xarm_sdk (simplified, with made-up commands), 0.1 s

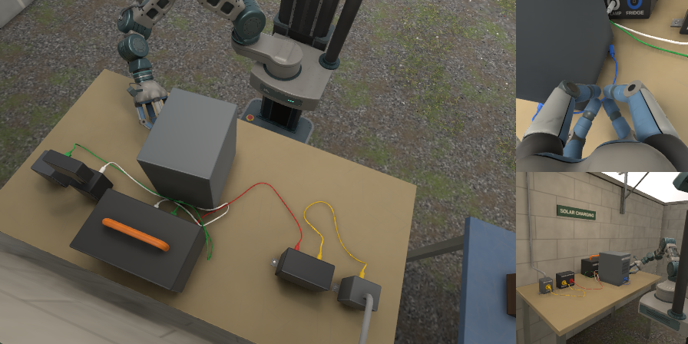R 545 -248 79, 52 57 -64, -17 -66 -73, 12, tips 0 -16 158, 16 0 158, 0 15 157, -15 0 157. Base. Camera 930 205 922, -42 -10 -90, -41 91 9
arm.set_servo_cartesian([545.2, -248.0, 79.2, -131.1, -14.5, -30.3])
arm.set_gripper_position(63)
arm.move_thumb(0.0, -15.6, 157.6)
arm.move_index(15.6, 0.0, 157.8)
arm.move_middle(0.0, 15.3, 157.0)
arm.move_ring(-15.3, 0.0, 157.1)
base.move(0.0, 0.0, 0.0)

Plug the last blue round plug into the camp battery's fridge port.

arm.set_servo_cartesian([547.5, -247.1, 78.6, -131.4, -14.1, -30.0])
arm.set_gripper_position(56)
arm.move_thumb(0.0, -13.1, 157.6)
arm.move_index(12.6, 0.0, 157.8)
arm.move_middle(0.0, 13.5, 157.6)
arm.move_ring(-13.5, 0.0, 157.7)
